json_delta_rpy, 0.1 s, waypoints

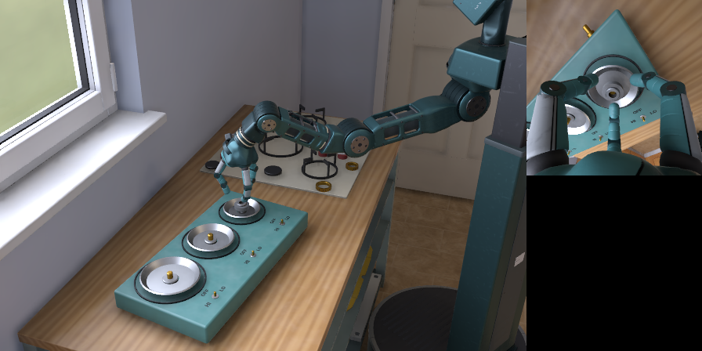R 368 586 116, 3 2 -100, -73 -68 -3, 55, tips 0 -35 152, 31 18 152, -32 18 152. Base. Camera -828 1463 1004, 68 -54 -49, -63 -78 -1

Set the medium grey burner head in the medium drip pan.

{"arm": {"position": {"x": 66.5, "y": -34.6, "z": 5.0}, "rotation": {"roll": 3.4, "pitch": -3.7, "yaw": -5.7}, "grip": 0.41, "thumb": {"thumb_x": 0.0, "thumb_y": -2.6, "thumb_z": -0.1}, "index": {"index_x": 2.4, "index_y": 1.8, "index_z": -0.1}, "middle": {"middle_x": -2.3, "middle_y": 1.3, "middle_z": -0.1}}, "base": {"forward": 0.3, "left": 0.0, "turn_left": 0.0}}
